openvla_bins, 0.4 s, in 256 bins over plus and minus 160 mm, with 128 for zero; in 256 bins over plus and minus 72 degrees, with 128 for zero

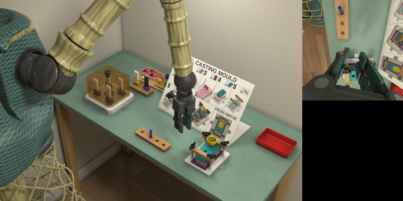R 133 104 1660, 1 79 61, 85 -33 41, 28. Base. Camera 1230, 0 -80 -60

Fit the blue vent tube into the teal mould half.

68 119 150 128 137 135 64 128 128 128
